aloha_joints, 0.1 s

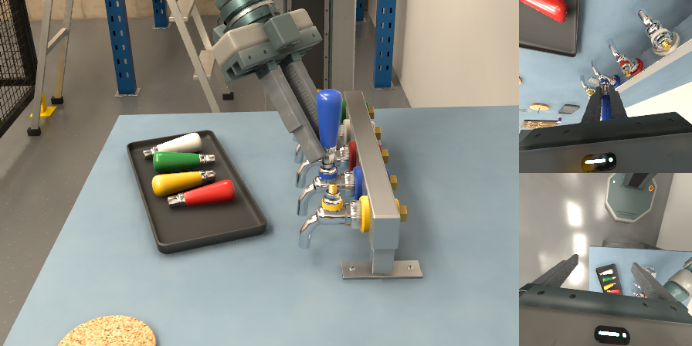R joints 119 45 -90 118 -63 98 -106, 479 -213 360, 0 0 -100, 0 100 0, 128. L joints 70 -10 -51 42 4 -98 84, 849 57 110, 42 49 -77, -76 65 1, 18. Torso joints 737. Camera 1564 72 471, -87 -11 -48, -11 99 -4
[1.214, -0.182, -0.891, 0.738, 0.070, -1.710, 1.460, 0.14, 2.074, 0.791, -1.576, 2.053, -1.094, 1.713, -1.845, 1.00, 0.737]

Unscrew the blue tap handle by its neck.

[1.213, -0.179, -0.890, 0.754, 0.066, -1.721, 1.466, 0.05, 2.075, 0.793, -1.575, 2.058, -1.092, 1.712, -1.842, 1.00, 0.738]
